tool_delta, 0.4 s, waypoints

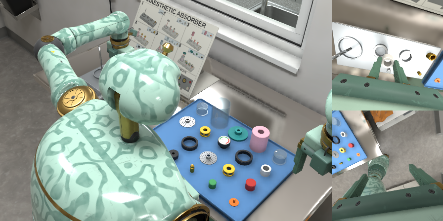R 310 632 491, 0 100 0, 55 0 -84, 110. L -170 883 1243, 0 100 -2, 70 -1 -72, 31. Base. Camera 993, 0 66 75, 100 0 0

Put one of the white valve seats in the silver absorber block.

R500500500 L502475517501500500488
